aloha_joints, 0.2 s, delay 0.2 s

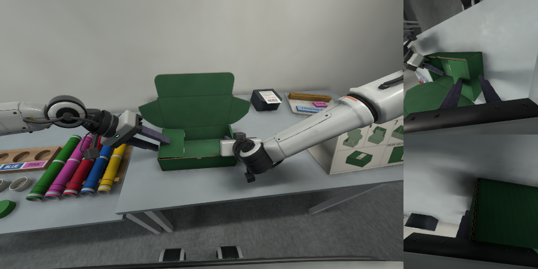R joints 105 27 -136 124 -158 68 -56, 523 -131 27, 78 3 -62, -5 100 -1, 9. L joints 107 61 -118 117 -75 38 -128, 459 137 80, 25 -57 -78, -3 80 -60, 51. Torso joints 277. Base. Camera 145 -2 465, 68 -2 -73, -3 -100 0
[1.864, 1.073, -2.058, 2.042, -1.312, 0.661, -2.234, 0.40, 1.840, 0.465, -2.379, 2.163, -2.753, 1.193, -0.980, 0.07, 0.277, 0.000, 0.000, 0.000]

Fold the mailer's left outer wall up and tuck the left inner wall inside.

[1.970, 0.844, -2.171, 2.162, -1.954, 0.769, -1.542, 0.34, 1.775, 0.441, -2.402, 2.123, -2.849, 1.237, -0.935, 0.05, 0.275, 0.000, 0.000, 0.000]
